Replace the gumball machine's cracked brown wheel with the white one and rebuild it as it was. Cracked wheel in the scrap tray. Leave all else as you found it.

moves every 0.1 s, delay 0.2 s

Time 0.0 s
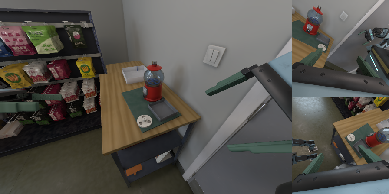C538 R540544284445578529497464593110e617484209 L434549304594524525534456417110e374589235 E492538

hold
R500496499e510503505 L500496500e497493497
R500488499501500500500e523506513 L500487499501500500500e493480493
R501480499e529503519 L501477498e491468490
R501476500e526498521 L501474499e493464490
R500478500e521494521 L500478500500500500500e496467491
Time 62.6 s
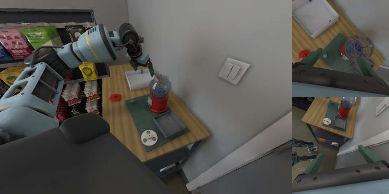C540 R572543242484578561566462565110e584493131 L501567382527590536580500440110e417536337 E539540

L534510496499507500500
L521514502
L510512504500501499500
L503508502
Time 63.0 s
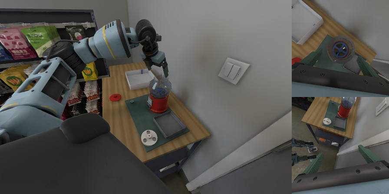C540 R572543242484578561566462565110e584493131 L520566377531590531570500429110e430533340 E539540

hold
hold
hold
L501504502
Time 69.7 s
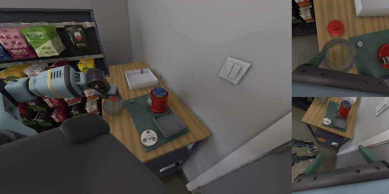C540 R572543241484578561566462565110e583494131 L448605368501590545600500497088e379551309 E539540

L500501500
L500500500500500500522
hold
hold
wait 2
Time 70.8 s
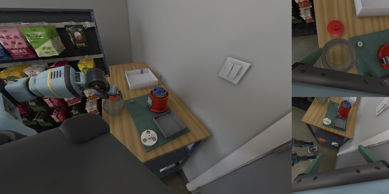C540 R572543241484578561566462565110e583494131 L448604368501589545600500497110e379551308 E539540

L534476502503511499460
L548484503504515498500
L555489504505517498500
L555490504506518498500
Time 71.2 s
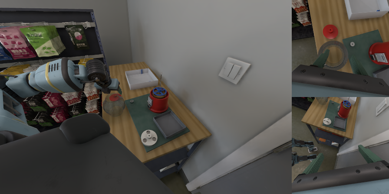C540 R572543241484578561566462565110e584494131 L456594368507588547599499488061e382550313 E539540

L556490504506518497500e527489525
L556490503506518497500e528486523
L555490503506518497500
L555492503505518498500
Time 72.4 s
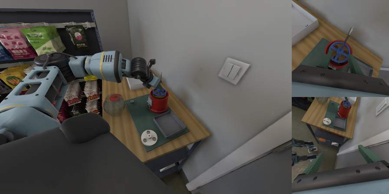C540 R572544242484578561566462565110e584493131 L520590375547576545569500428050e419541338 E539540

hold
hold
L500500500
hold
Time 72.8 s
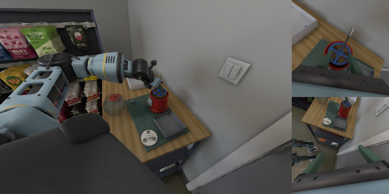C540 R572543241485578561566462565110e584494131 L521591376547576545569500428050e420541339 E539540

L500501500500500500489
L502503502
L504507504
L508512507
L510515509
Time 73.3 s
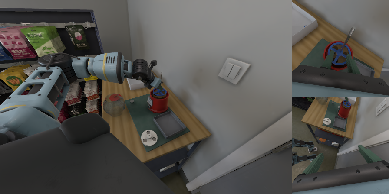C540 R572543242484578561566462565110e584494131 L521591377547576545569500428039e420541339 E539540

L508513507
L505508505
L502504502
hold
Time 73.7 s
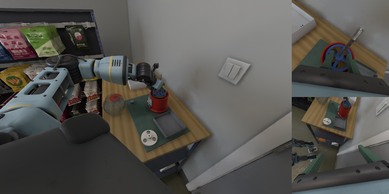C540 R572543241484578561566462565110e584494131 L525597380547576545569500428039e424543340 E539540

L500500500
L500500500500500500461
hold
hold
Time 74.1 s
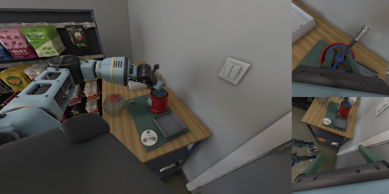C540 R572543241484578561566462565110e584494131 L525598380547576545569500428039e425543340 E539540

hold
hold
hold
L500495500
L500489500
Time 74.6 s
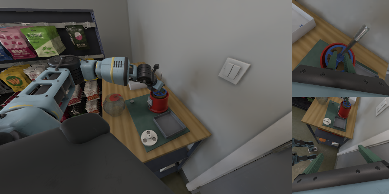C540 R572543241484578561566462565110e584494131 L525598380547576545569500428021e425543340 E539540

L500478500
L500469500
L499462499e499484498
L499458499e498481497
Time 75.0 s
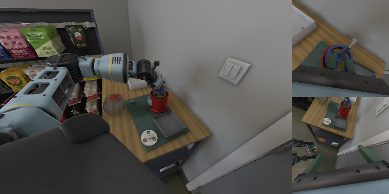C540 R572543241484578561566462565110e584494131 L525591380547575545569500428021e425542340 E539540

L499456499
L499456499
L499461499
L499464498
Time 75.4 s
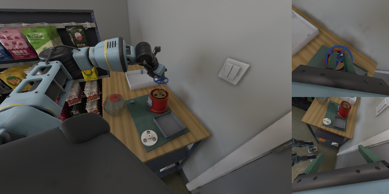C540 R573544242484578561566462565110e584493131 L525574381547575545569500428021e424536339 E539540

L499474498
L499484498
L500493500
hold
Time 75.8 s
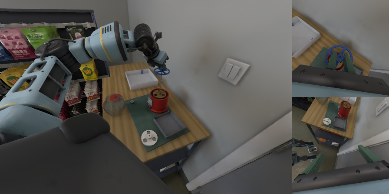C540 R573544242484578561566462565110e584493131 L525561380547576545569500428021e425531339 E539540

hold
hold
hold
L495500497500499500500
L490500492500497500500
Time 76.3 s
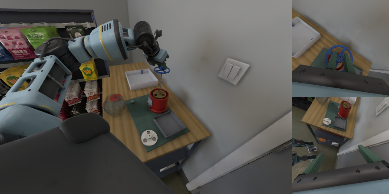C540 R573544242484578561566462565110e584493131 L526559380547575545569500428021e426530339 E539540

L481499484500495500500e484498494
L473499476500492500500e477499492
L465501469500490500500e473502490
L461503466500488500500
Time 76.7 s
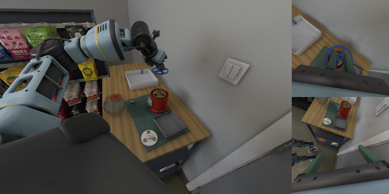C540 R572543242484578561566462565110e584493131 L521559376546575547572500431021e421530337 E539540

L461515468500487500500
L464527472500486500500
L472539480499485500500
L480548488499485500500
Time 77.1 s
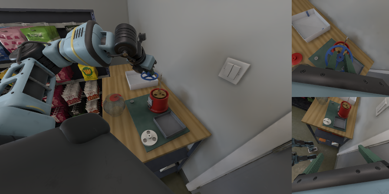C540 R572543242484578561566462565110e584494131 L506561363537575554583500444021e409532333 E539540

L488553496500487500500e502512503
L493554501500489500500e507511505
L495554502500489499500e511513507
L496554502500489499500e515514509
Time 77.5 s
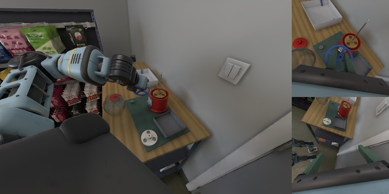C540 R572543242484578561566462565110e584494131 L496580356525575561593500462021e406539332 E539540

L496554502500489500500
L496555502499489500500
L497552502500491499500
L497551501500493500500
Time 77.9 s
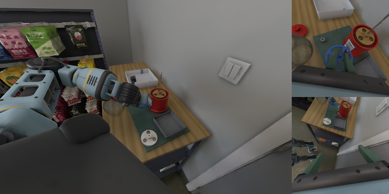C540 R572543241484578561566462565110e584494131 L493604357514575564598500478021e412544336 E539540

L498540500500496500500e514513505
L500530500
L501519500
L500512500
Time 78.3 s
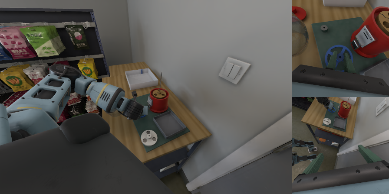C540 R572543241484578561566462565110e583494131 L492625357507575565599500489021e420552339 E539540

L500505500
hold
hold
L500501500499500500522
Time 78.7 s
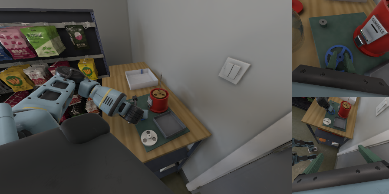C540 R572543241484578561566462565110e584494131 L492630358507575566599500489021e421555339 E539540

hold
hold
hold
hold
hold
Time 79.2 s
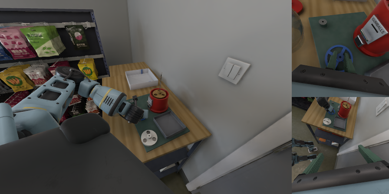C540 R572543241484578561566462565110e584494131 L492631358507576565599500489021e421555339 E539540

hold
hold
hold
hold
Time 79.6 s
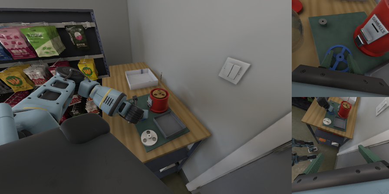C540 R572543241484578561566462565110e584494131 L492631357507576565599500489043e421555339 E539540

L500495500
L500488500501500500506
L501478500501502500500
L502470501500504500500
L504463503500508500500e484483494
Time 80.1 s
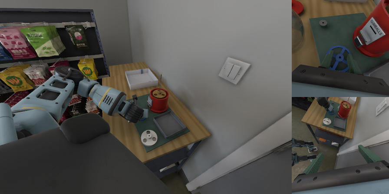C540 R572543241484578561566462565110e584494131 L492628357507575565599500489048e421554339 E539540

L508459505500513500500e482482492
L512461506500516500500e482484492
L514466507500517501500e484489493
L518469510500518501500e490489495
